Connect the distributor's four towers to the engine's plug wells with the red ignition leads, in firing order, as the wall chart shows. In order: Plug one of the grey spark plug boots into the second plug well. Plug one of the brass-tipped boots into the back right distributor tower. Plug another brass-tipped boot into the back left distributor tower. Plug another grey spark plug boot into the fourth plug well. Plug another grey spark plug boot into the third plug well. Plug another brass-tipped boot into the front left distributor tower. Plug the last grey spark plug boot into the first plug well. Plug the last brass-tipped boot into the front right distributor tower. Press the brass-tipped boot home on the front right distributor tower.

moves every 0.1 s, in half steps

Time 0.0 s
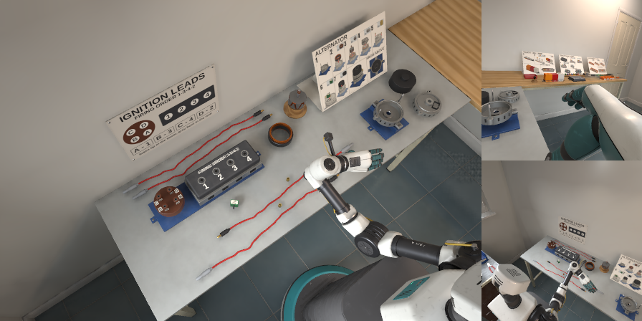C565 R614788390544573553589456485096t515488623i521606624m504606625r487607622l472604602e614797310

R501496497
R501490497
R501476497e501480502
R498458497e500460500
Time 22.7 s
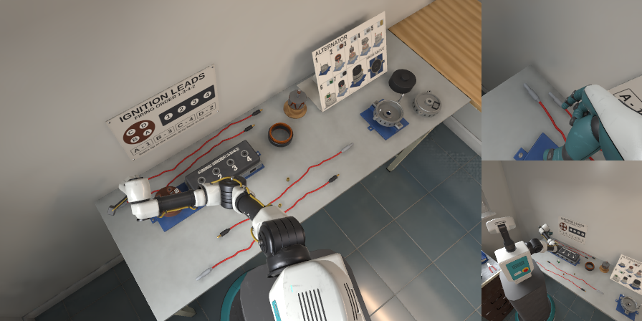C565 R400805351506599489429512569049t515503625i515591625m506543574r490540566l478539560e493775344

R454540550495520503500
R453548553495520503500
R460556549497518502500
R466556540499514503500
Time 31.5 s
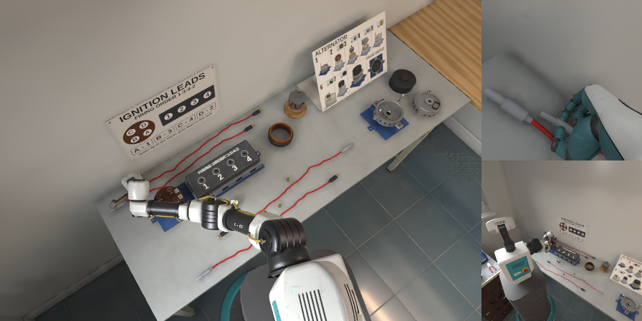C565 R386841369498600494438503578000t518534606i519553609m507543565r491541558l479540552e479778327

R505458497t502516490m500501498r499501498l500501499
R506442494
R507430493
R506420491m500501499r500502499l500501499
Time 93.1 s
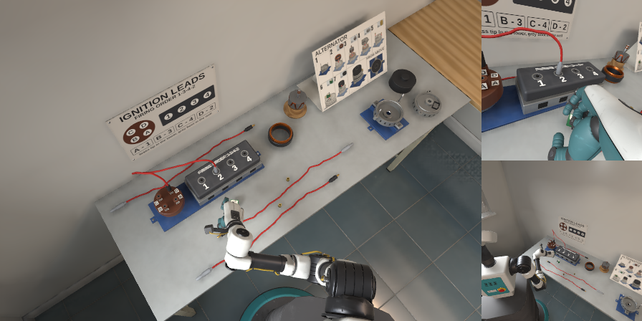C565 R484811337460590517519490598018t517523606i517570608m507544574r490540566l478539559e570800284

B490510467
B496504486
hold
hold
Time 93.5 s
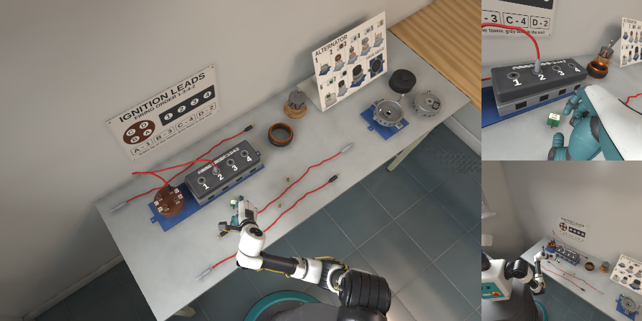C565 R493812339461590519524490596018t517523606i517570608m507544574r490540566l478539559e576800281

hold
hold
hold
hold
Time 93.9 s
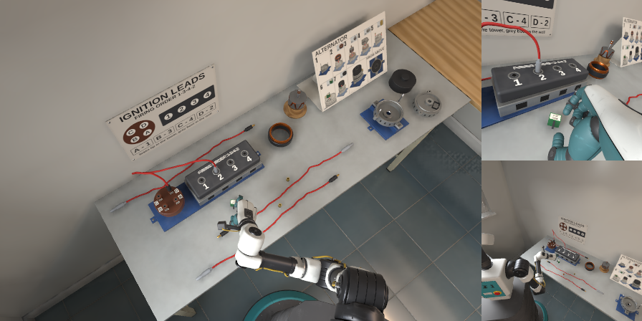C565 R493812339461590519524490596018t517523606i517570608m507544574r490540566l478539559e576800281

hold
hold
R495502496498490494500
R493506493498480489500
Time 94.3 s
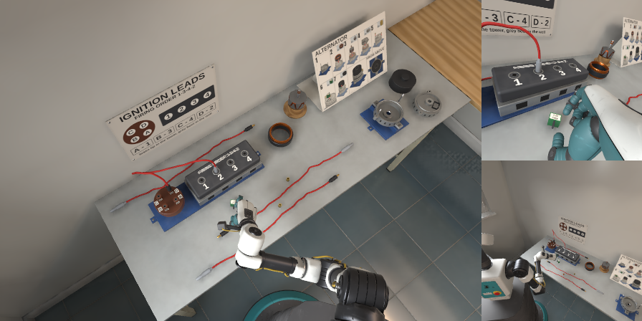C565 R492812339462591518522490597018t517523606i517570608m507544574r490540566l478539559e576800281

R491508489498472485500
R491510489497470483500
R491510489495466482500
R490510488495466482500
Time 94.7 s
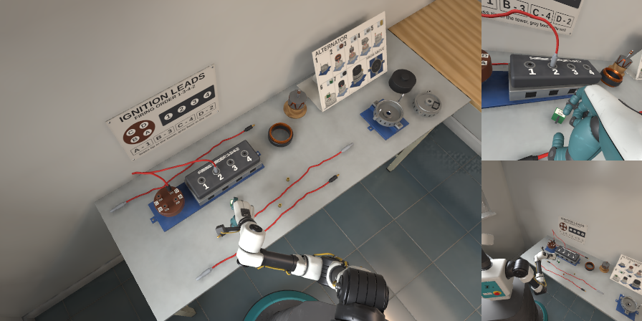C565 R491815337469595509501491600018t517523606i517570608m507544574r490540566l478539559e577799284

R490510488497464483500
R489510486498464485500
R491512486499464484500
R490512485499464484500
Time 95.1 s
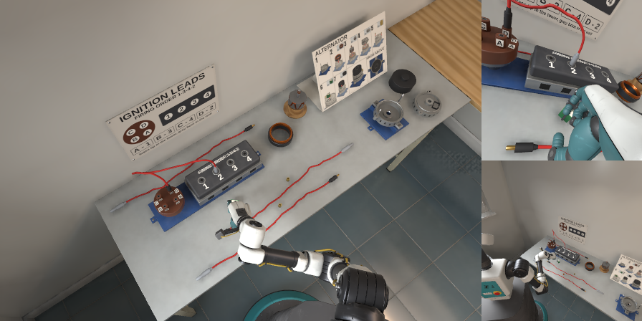C565 R490817334479598501477494597018t517523606i517570608m507544574r490540566l478539559e578799286

R490514485500464486500
R489516483499464487500
R490520485500466488500
R489522483501470490500
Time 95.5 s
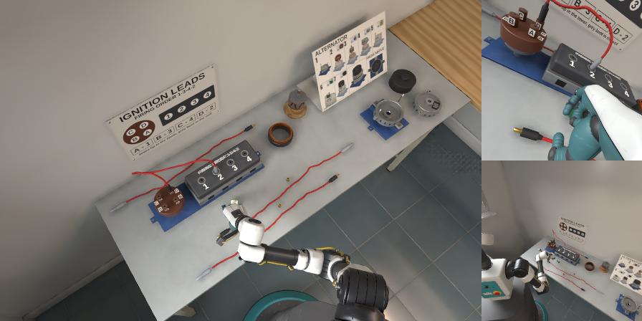C565 R488821332489599497454498589018t517523606i517570608m507544574r490540566l478539559e578798288

R489528483500476493500
R487532482498482494500
R491522489500490496500
hold
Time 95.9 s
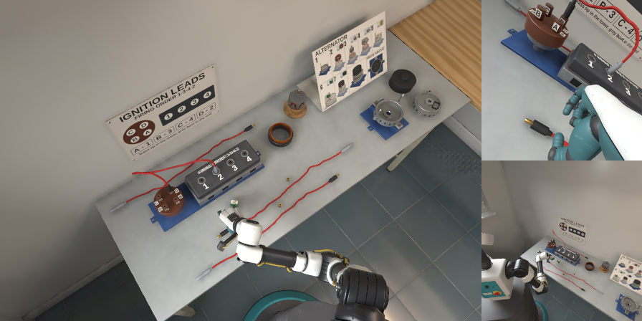C565 R486827329494600495442501582018t517523606i517570608m507544574r490540566l478539559e577799286

hold
hold
hold
R492514491501500502500
R486530485
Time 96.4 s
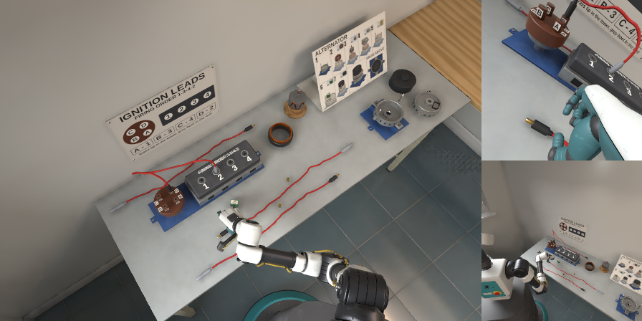C565 R486828329494600496442500582018t517523606i517570608m507544574r490540566l478539559e577799285

R481544481
R480546484501498502500
R485544488
R493538493
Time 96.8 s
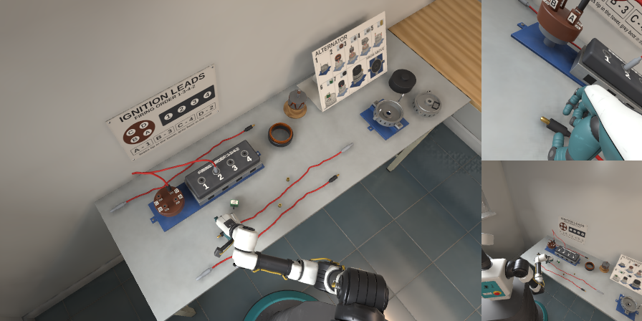C565 R483837326493600496441499581018t517523606i517570608m507544574r490540566l478539559e574801278

R498528497
R501522497
hold
hold
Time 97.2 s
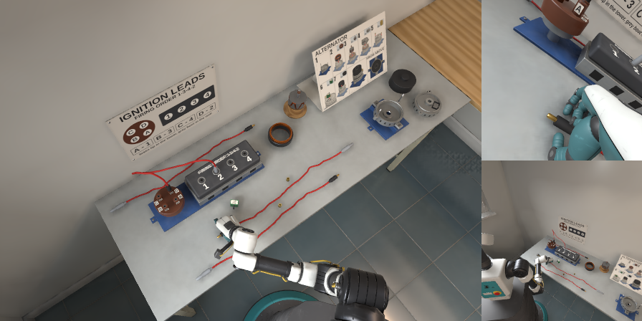C565 R482842326493600496441499581018t517523606i517570608m507544574r490540566l478539559e574801277

hold
Rt501505500i501495500
hold
Ri500495500
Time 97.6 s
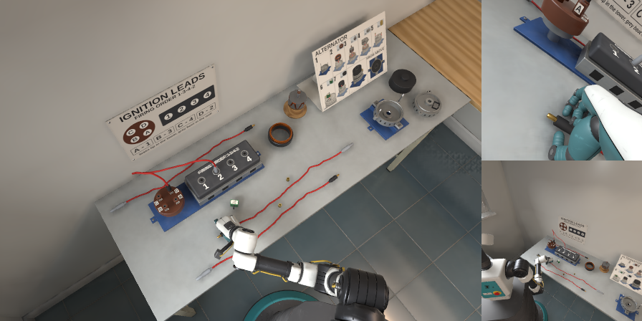C565 R482842326493600496441499581013t517527606i518567608m507544574r490540566l478539559e574801277

Ri500495500
Ri501495500
Rt500502500i501495500
Rt500503500i501495500
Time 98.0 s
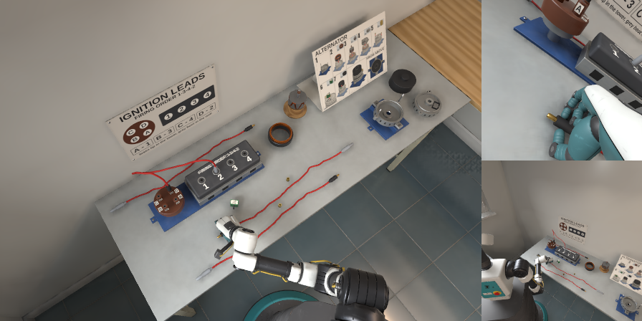C565 R482842326493600496441499581008t518529606i518561608m507544574r490540566l478539559e574801277

R499500498t500504500i500495500
Rt500501500i499500500
Rt500505498i501495497m500500499r500500499l501500499
Rt501512494i502489493m500500497r500500497l501500497
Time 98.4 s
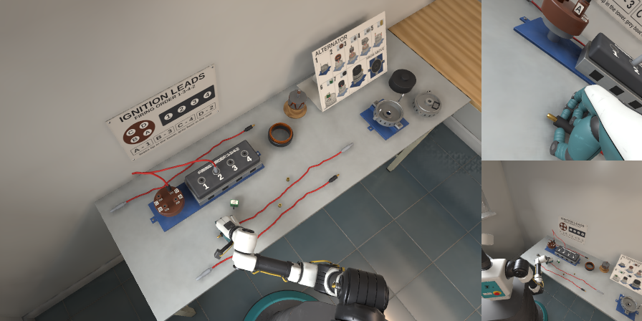C565 R482842326493600496442499581005t518531606i518559608m507544574r490540566l478539559e574801277

Rt502517491i504484490m500500497
Ri503485491m500500497r500500497
Rt502517492i503485492m500500497r500500497l501501497
Ri503485492m500500497
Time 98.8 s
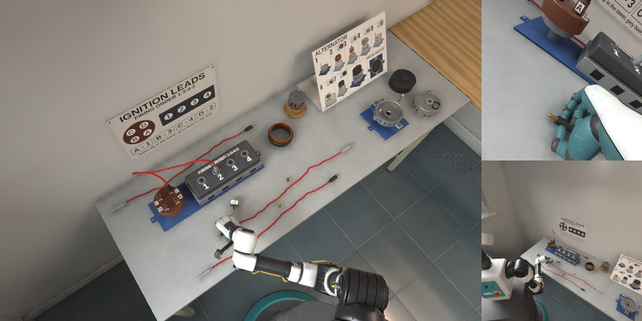C565 R482842326493600496442499581000t518535604i519556606m507544570r490540562l479539556e574801277

Rm500500497r500500497
Rt502516492m500500497r500500497l500500498
hold
R500484500m500500497r500501498l500500498
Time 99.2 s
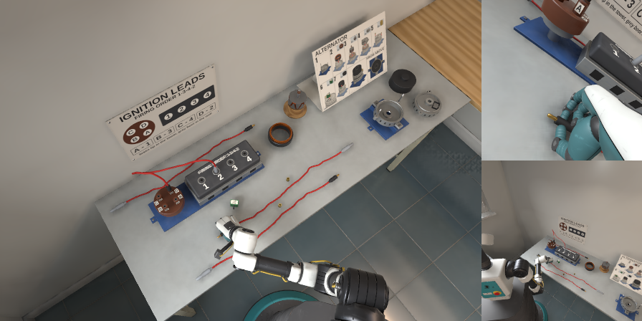C565 R482842326493600496442499581000t518535605i519556607m507544566r490540559l479540553e574801277

R498468501
R499444506504500500500
R503428508510498496500i503485490m500501498r499501499l500501499
R510410512517496494500
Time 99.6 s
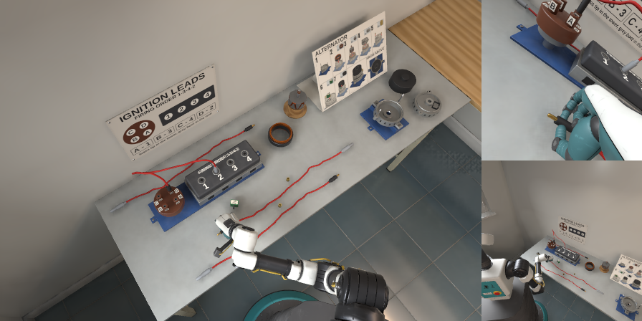C565 R483833327494600499441497581000t518535605i519556607m507544564r490541557l479540552e574801279

R520398516525494491500
R529394520531494490500r500501499l500501499
R537396521536496486500
R543404523540498484500
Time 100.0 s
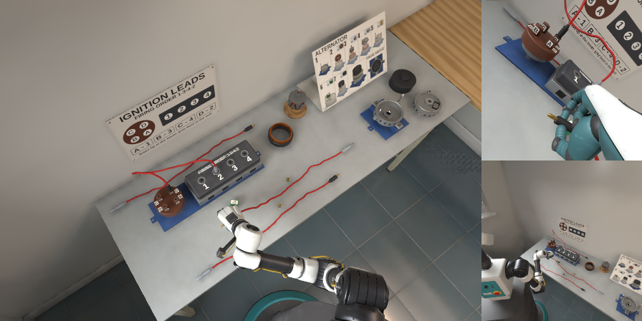C565 R488814332500598518438486577000t518535605i519556607m507545562r490542556l478542551e573800281

R543410523540498484500
R541416524539500483500
R536416527539502483500
R523420533541502483500
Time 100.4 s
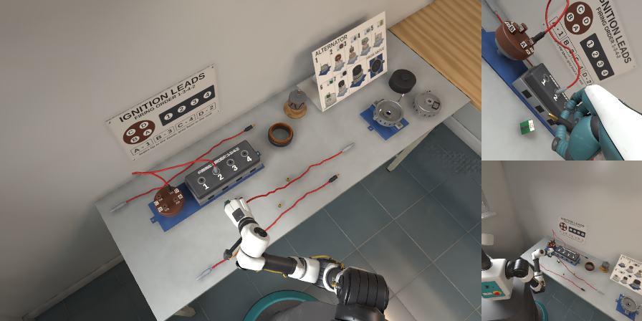C565 R497796338510590543435473571000t518535605i519556607m507545562r490542556l478542551e573800281

R506424539540500484500
R480432551539498483500
R456436561537496484500
R435450569533494484500
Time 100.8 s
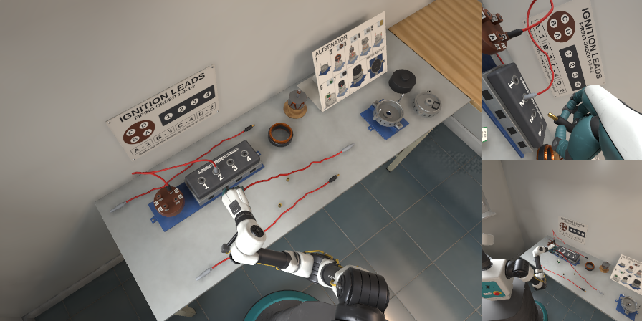C565 R495782348519574565431463562000t518535605i519556607m507545562r490542556l478542551e566798286

R424460574528494487500
R418468576523492488500
R414472573523488488500
R409482555524482485500
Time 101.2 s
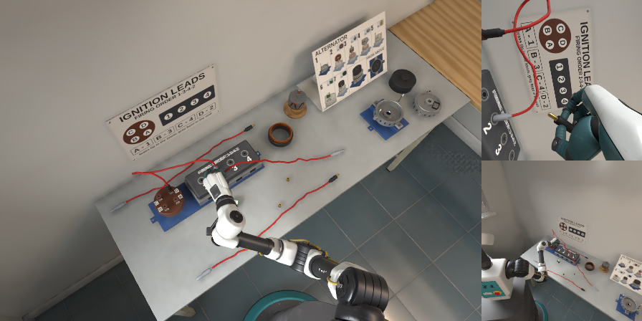C565 R479775364521560577425460552000t518535605i519556607m507545562r490542556l478542551e553793294

R407494528524478482500
R409516484523474481500
R414532446522472479500
R417540432522474474500
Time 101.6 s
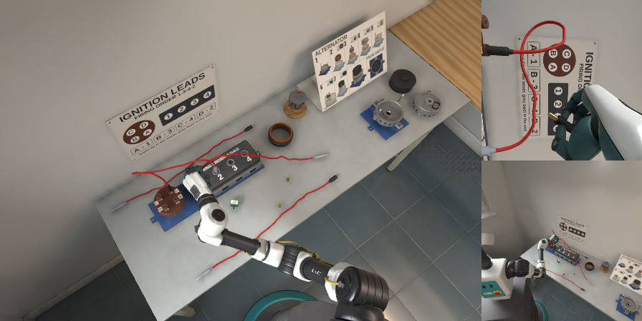C565 R461777365516545588413465534000t518535605i519556607m507545562r490542556l478542551e543792289

R412536440522476472500
R407532457522480472500
R403530469521480470500
R400532476521480470500
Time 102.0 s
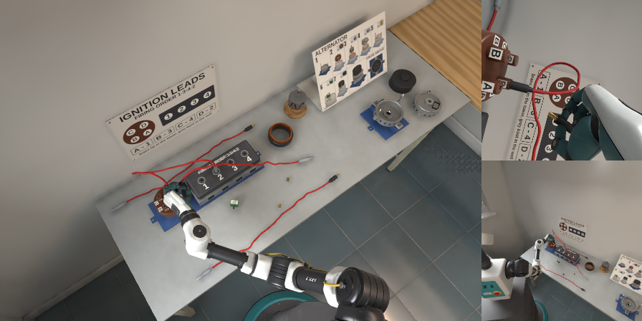C565 R443783356511529595404479517000t518535605i519556607m507545562r490542556l478542551e533790280

R400534480521480470500
R409542491519482474500
R424550503515484479500
R449554516508488486500
